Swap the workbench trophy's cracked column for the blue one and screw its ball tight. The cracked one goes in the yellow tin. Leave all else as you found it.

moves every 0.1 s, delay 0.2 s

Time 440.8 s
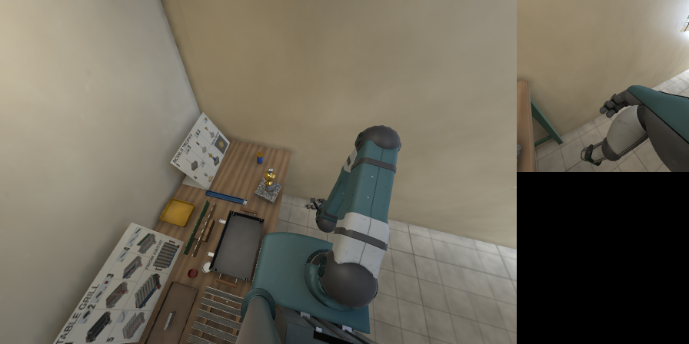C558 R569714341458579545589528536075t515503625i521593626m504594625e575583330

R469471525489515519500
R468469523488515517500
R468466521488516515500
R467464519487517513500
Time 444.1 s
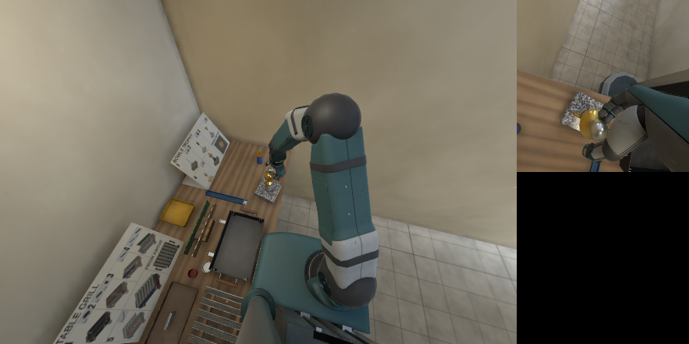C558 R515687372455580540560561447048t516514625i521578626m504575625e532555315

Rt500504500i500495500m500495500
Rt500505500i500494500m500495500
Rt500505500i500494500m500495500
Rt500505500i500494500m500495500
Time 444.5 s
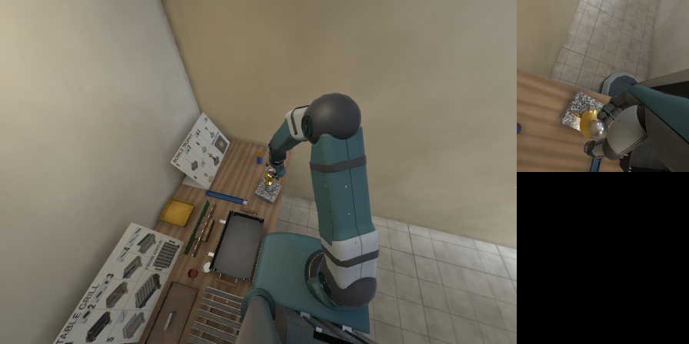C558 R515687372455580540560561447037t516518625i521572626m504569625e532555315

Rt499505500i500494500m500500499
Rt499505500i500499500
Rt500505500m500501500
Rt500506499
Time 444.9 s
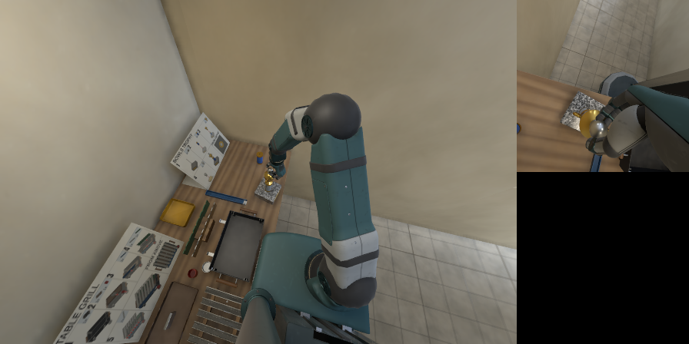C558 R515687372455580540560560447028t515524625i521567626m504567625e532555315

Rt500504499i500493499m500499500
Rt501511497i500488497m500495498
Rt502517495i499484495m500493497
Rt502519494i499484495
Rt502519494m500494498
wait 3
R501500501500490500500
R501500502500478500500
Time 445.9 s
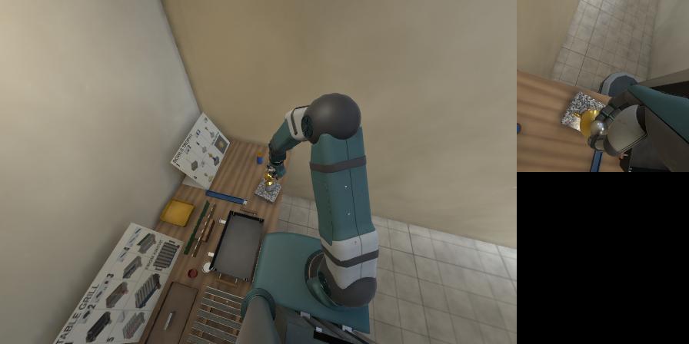C558 R515687372455580540560560447023t515527624i521566626m504566625e532555315

R502499504500465500500
R502499505500455500500
R501500506500449500500
R500500506500447500500
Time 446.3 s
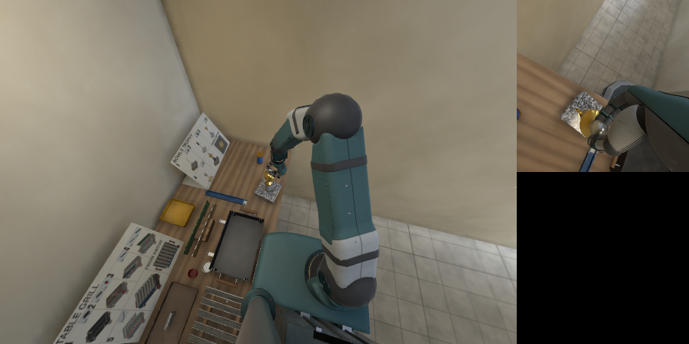C558 R515687373444580521575560472023t515527624i521565626m504566625e534556316

R498499506500446500500
R497499506500445500500
R496499506500445500500
R495499505501444500500
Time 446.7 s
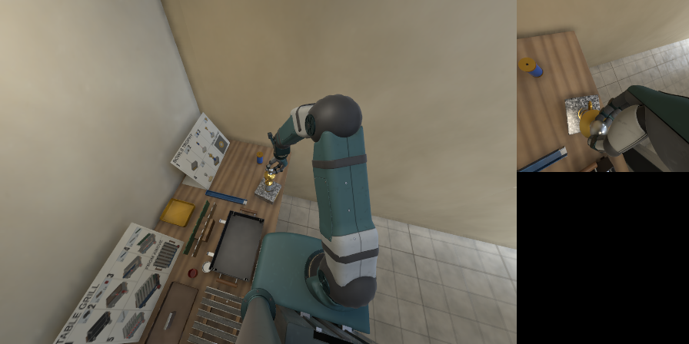C558 R515687373444580477574560530023t515527624i521565626m504566625e535559319

R494499504501443501500
R493499503500442500500
R493499502500441500500
R493499500500441500500
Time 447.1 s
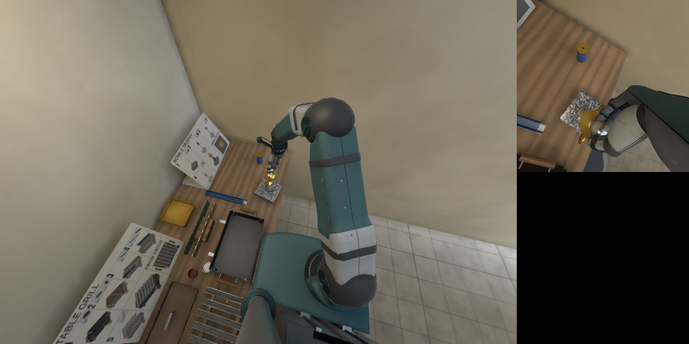C558 R514687373478580444530560574023t515527624i521565626m504566625e533563322

R493499499500441500500
R493499497500440500500
R494499496500440500500
R495499495500440500500
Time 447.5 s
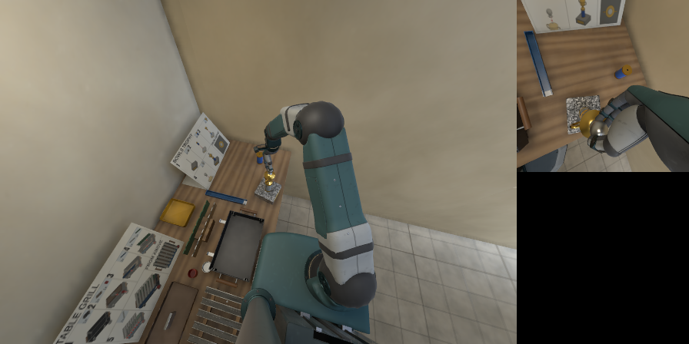C558 R513687373527580446465561571023t516526624i521565626m504565625e529565322

R496499494500441500500
R498499494500441500500t500520494
R499499493500441500500
R500499494500442500500
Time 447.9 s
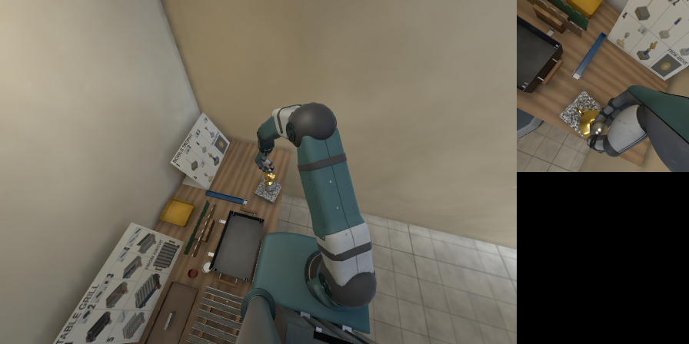C558 R513687372558580484423560521023t516526624i521565626m504565625e525563320

R502499494500443500500
R503499495500444500500
R504499496500444500500
R504499497500447500500
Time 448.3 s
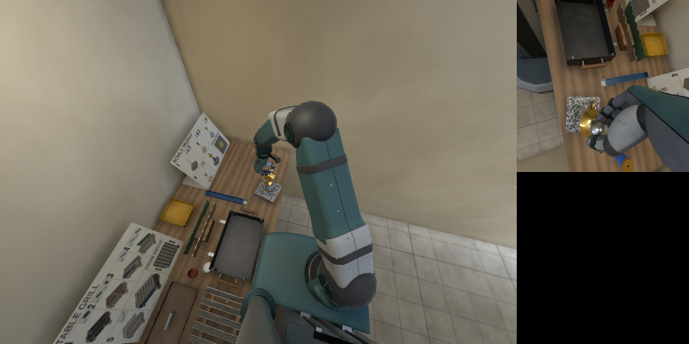C558 R514687372551580532432560458023t516527624i521565626m504565625e525559317

R504499498500457500500
R503499499500468500500
R501499499500482500500
hold
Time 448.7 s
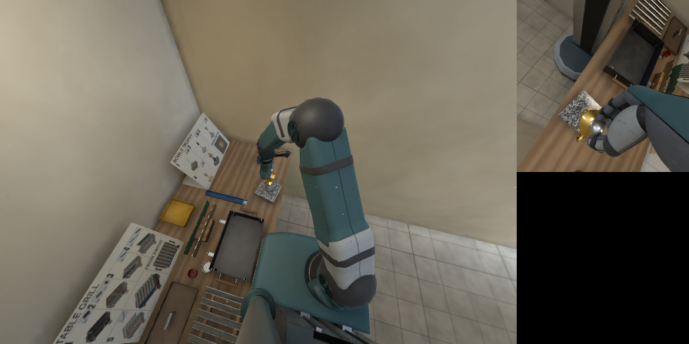C558 R514687372520580557473560425023t515527624i521565626m504565625e526556315

hold
hold
R499499500500501500500t500510498i500492498m500497499
Rt499500500i500499500m500499500
R499499500500502500500t500498500i500502500m500502500
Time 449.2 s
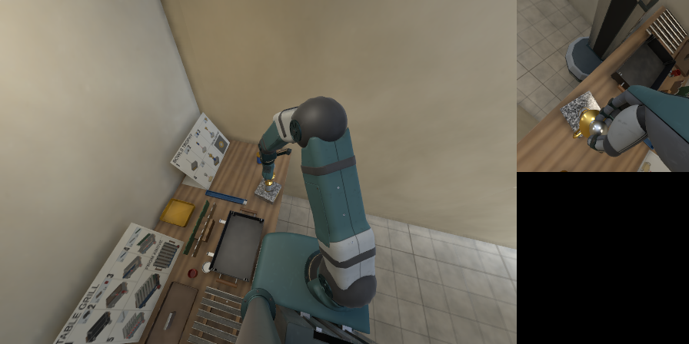C558 R514687372514580559481560422024t516527624i522565626m504566625e527556315

R499500500500504500500t500496500i500504500m500504500
R498500500500512500500t500494500i499507500m500507500
R497500500500522500500i499507499
R496499500500536500500t500498500i500504499m500503500
R496500502500548500500
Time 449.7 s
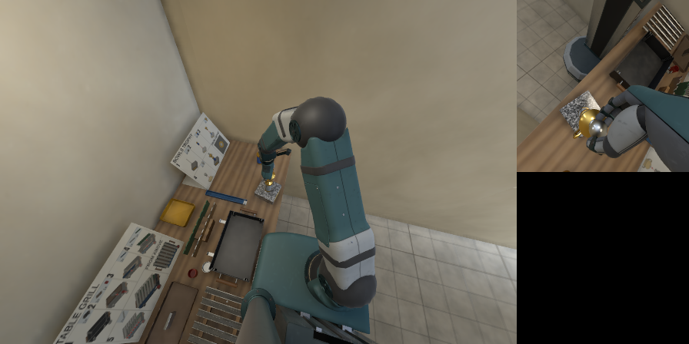C558 R514686372521580557473560425034t515522624i521571626m504571625e526557315

R495500504500554500500i500499500
R496500505500555500500
R496499505500556500500
R498500506500557500500
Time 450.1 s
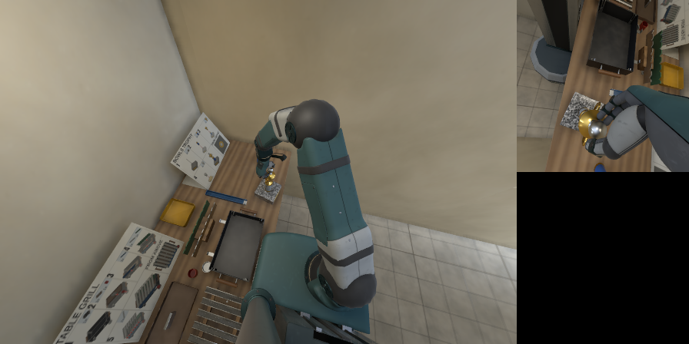C558 R513686372551580531432560458037t515521624i521573625m504573625e525560317

R500500506500558500500
R501500507500558500500
R502500506500559500500
R503500506500559500500
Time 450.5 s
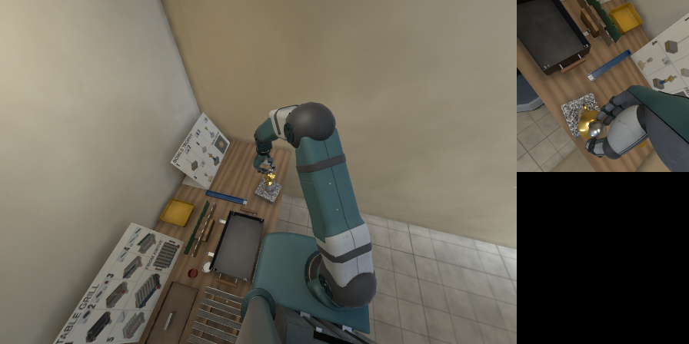C558 R513686372558580484423560521037t515521624i521573625m504573625e526564321

R505500505500560500500
R506500504500560500500
R507500502501559500500
R506500501501559500500
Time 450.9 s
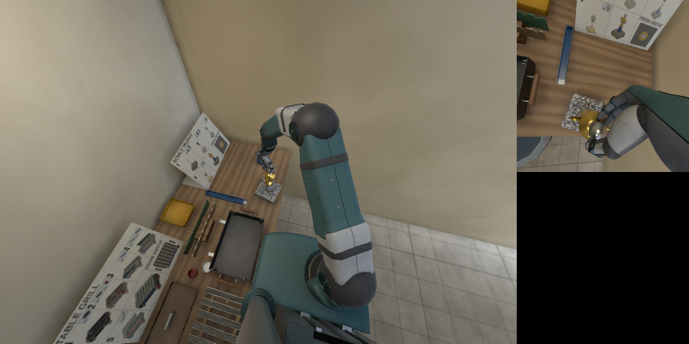C558 R513686373527579446465561571037t515521624i521573625m504573625e530564322

R506499500501558500500
R506499499500558500500
R506500498500557500500
R506500496500557500500
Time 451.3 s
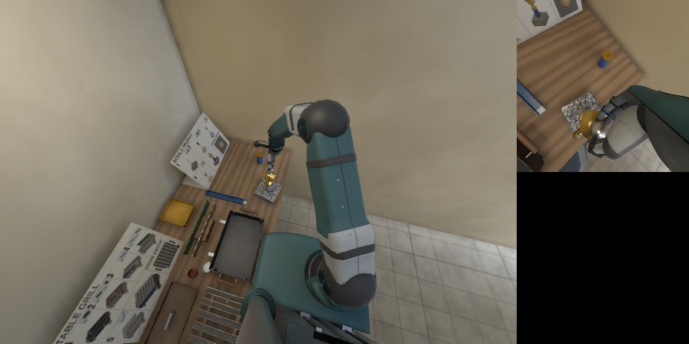C558 R514686373478580444529560575037t515521624i521573625m504573625e534561321

R505500495500555500500
R503500495500555500500
R502500495500554500500
R501500494500553500500
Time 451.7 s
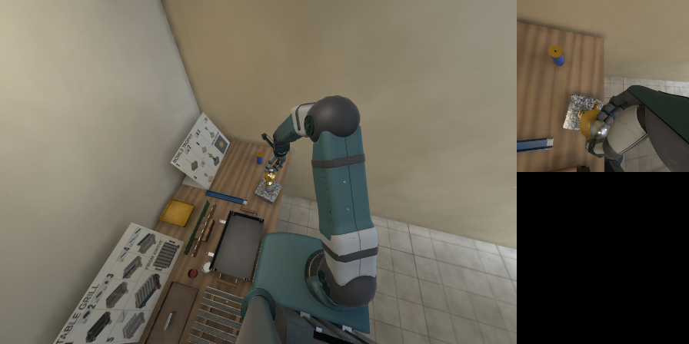C558 R515686373445580477574560531037t515521624i521573625m504573625e535558318

R500500494500552500500
R499500494500550500500
R499500495500541500500
R499500497500530500500
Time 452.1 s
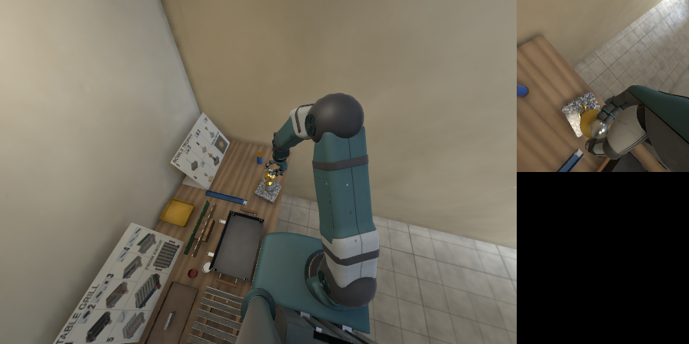C558 R515686373443580521575560473037t515521624i521573625m504573625e533555316

R500500498499516500500
R500500500499506500500
hold
R500500500
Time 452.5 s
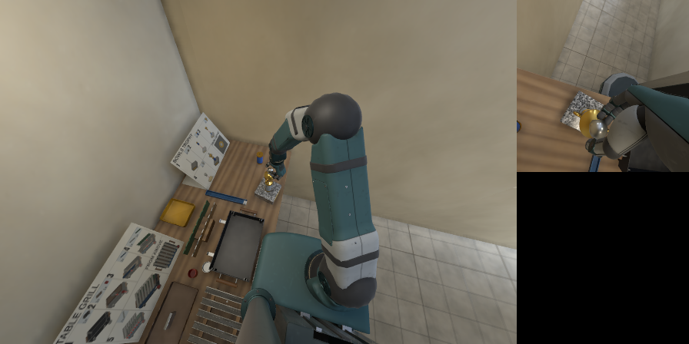C558 R515686372455580540560560447037t515521624i521573625m504573625e532555315

Rt500505500i500496500m500496500
hold
R500500500500499500500i500495500m500496500
Rt500504500i500495500m500496500
R500500500500499500500t500504500m500496500
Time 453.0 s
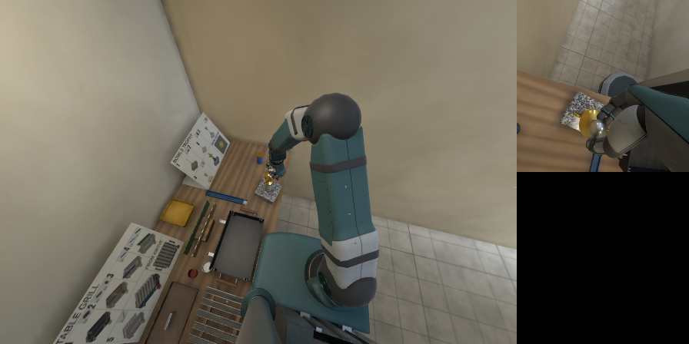C558 R515686372455580540560560447029t516525624i521569625m504569625e532555315

R500500500500498500500t499499500i500501500m500496500
Rt499500500i500499500m501500500
Rt500508498i500494498m500499499
R500500501500497500500t501516496i500489497m500497498
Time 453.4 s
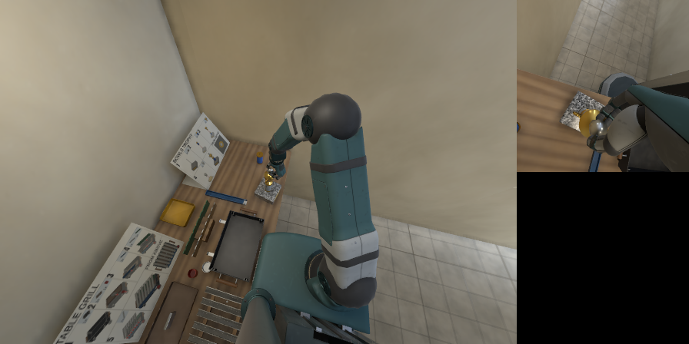C558 R515686372454580538561560449027t516525625i521568626m504566625e532555315

R501500502500489500500t501515496
R502499502500479500500m500496499
R502499504501466500500
R501500506501455500500i499490498
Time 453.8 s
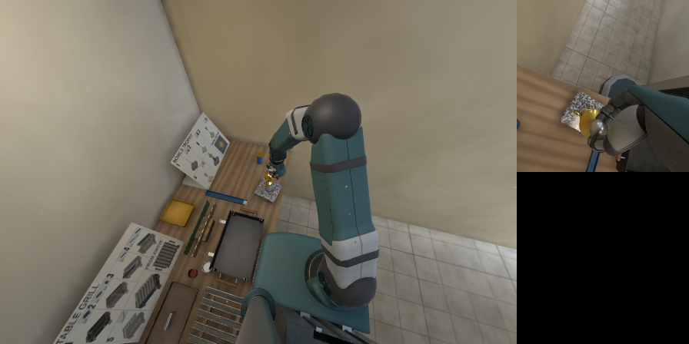C558 R515686372450580533566560455024t515527624i521567625m504566625e533555315

R501499506500449500500m501496499
R500499507500447500500t502514496i499489497
R498500507500446500500t502516495i500488496m501495498
R497500506500446500500t502518495i500487496m500494498
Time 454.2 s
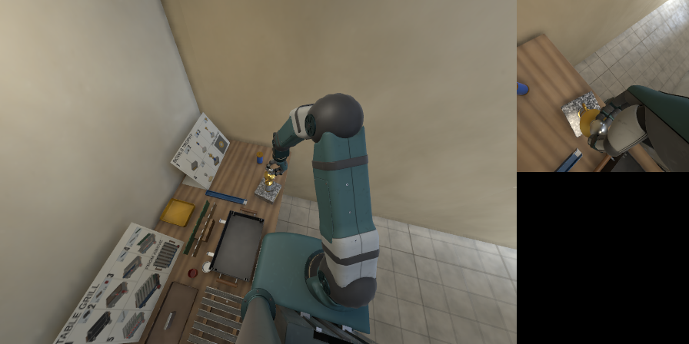C558 R515686373440580497580560503024t515528624i521567626m504566625e535557318

R495499506500445500500
R494499505501444500500
R493499504501443501500t503518495
R493499503500443500500
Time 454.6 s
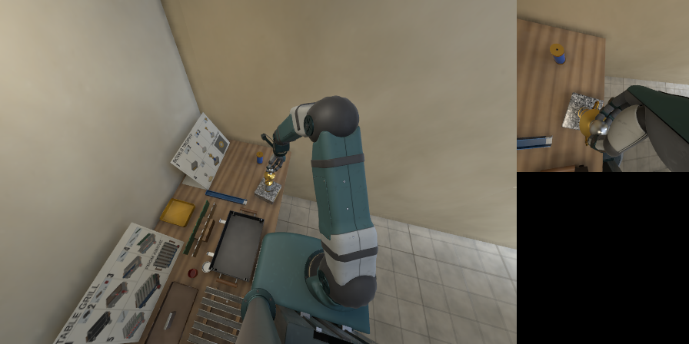C558 R514686373459580455555561558023t515528624i522566625m504566625e534561321

R492499502500442500500
R492499500500441500500
R492499499501441501500
R492499497501441501500
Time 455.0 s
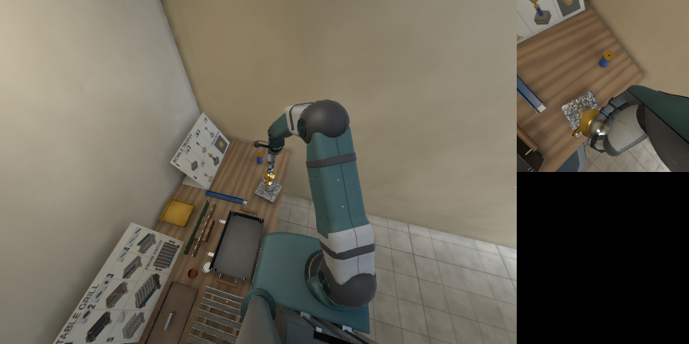C558 R514686373504579439495561579023t515527624i522566625m504566625e531564322

R493499496500440500500
R494499495500440500500
R495499494500441500500
R497499493500441500500
